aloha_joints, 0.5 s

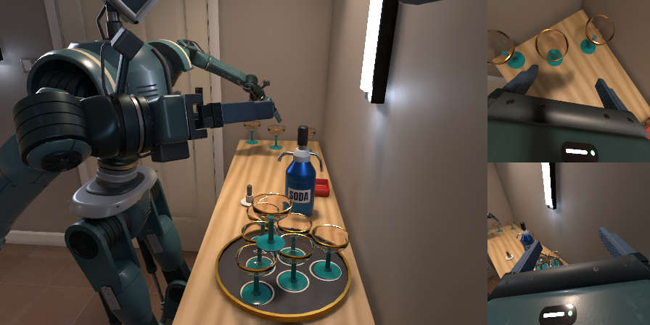R joints -7 58 45 108 -55 66 -59, 418 -396 480, 68 73 -7, 71 -64 28, 110. L joints 59 104 -88 87 -114 35 52, 325 741 188, 37 47 -80, 76 -65 -3, 110. Torso joints 484. Base. Camera 517 -821 588, -19 91 -37, 98 20 -1
[1.030, 1.817, -1.530, 1.513, -1.983, 0.619, 0.916, 1.00, -0.128, 1.018, 0.790, 1.881, -0.952, 1.156, -1.024, 1.00, 0.484, 0.000, 0.000, 0.000]

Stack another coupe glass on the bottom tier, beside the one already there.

[0.982, 1.589, -1.635, 1.037, -1.691, 0.444, 0.705, 1.00, -0.127, 1.020, 0.791, 1.880, -0.951, 1.156, -1.022, 1.00, 0.483, 0.000, 0.000, 0.000]
